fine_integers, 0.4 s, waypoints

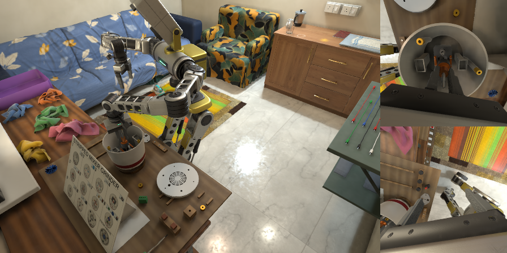R 300 -121 289, 0 0 -100, -71 -70 0, 102. L 455 223 198, 0 -1 -100, 100 0 0, 21. Base. Camera 546 1040 927, -37 -65 -67, -86 52 -3
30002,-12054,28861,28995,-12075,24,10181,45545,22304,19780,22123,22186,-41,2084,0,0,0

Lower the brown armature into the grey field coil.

29983,-12058,28868,28996,-12075,27,10181,45504,22243,18601,22116,22179,-39,0,-17,1,-2
